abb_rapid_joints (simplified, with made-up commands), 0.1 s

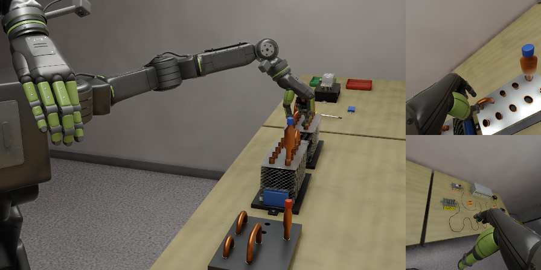R joints 124 8 -79 90 -93 101 -99, 423 55 379, 0 0 -100, 100 0 0, 96, tips 15 -12 123, 21 106 124, 4 106 125, -13 107 122, -28 104 102. L joints 82 109 -69 52 98 -68 -23, 195 828 193, 1 0 -100, -82 -58 0, 8, tips 15 -30 124, 16 -63 125, 6 -44 74, -10 -40 66, -21 -40 59. Torso joints 413. Base. Camera 1156 -205 610, -77 56 -31, 59 81 0
T_ROB_R: MoveAbsJ [124.2,8.3,-78.6,89.9,-92.7,101.0,-98.9], v10, fine, tool0;
T_ROB_R: g_MoveTo 96.0;
T_ROB_R: Set_thumb [14.9,-12.0,123.1];
T_ROB_R: Set_index [21.1,105.6,124.2];
T_ROB_R: Set_middle [3.9,106.3,125.3];
T_ROB_R: Set_ring [-12.5,106.7,121.6];
T_ROB_R: Set_little [-28.2,104.4,102.2];
T_ROB_L: MoveAbsJ [81.6,108.6,-68.6,51.9,98.0,-67.5,-22.7], v10, fine, tool0;
T_ROB_L: g_MoveTo 8.3;
T_ROB_L: Set_thumb [15.2,-30.1,124.3];
T_ROB_L: Set_index [15.6,-63.0,125.1];
T_ROB_L: Set_middle [6.2,-43.8,74.3];
T_ROB_L: Set_ring [-9.8,-39.7,65.9];
T_ROB_L: Set_little [-21.1,-39.5,59.1];
Set_torso [412.8];
Set_base [0.0,0.0,0.0];

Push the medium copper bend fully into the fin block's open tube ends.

T_ROB_L: MoveAbsJ [81.1,108.5,-67.5,51.9,97.6,-68.1,-22.5], v50, fine, tool0;
T_ROB_L: g_MoveTo 7.9;
T_ROB_L: Set_thumb [14.8,-30.6,124.1];
T_ROB_L: Set_index [15.4,-63.4,125.1];
T_ROB_L: Set_middle [6.1,-43.7,74.3];
T_ROB_L: Set_ring [-9.9,-39.9,65.4];
T_ROB_L: Set_little [-20.8,-39.5,59.1];
Set_base [-0.2,-0.1,0.0];
